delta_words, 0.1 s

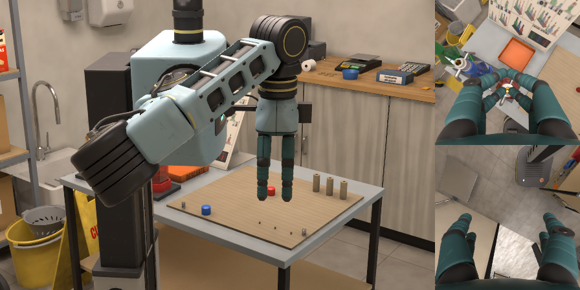R 89 377 920, 0 100 0, 11 0 99, 112, tips 19 -66 131, 19 66 131, -19 66 131, -19 -66 131. L -215 547 1933, 5 83 56, 100 1 -10, 0, tips 18 6 130, 19 -7 130, -19 -9 131, -19 9 131. Base. Camera 839, 0 33 94, 100 1 0

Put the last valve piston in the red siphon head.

R right 0i500500500m500500500r500500500 L down 1t500498499i500503498m500504498r500496499 B500500500
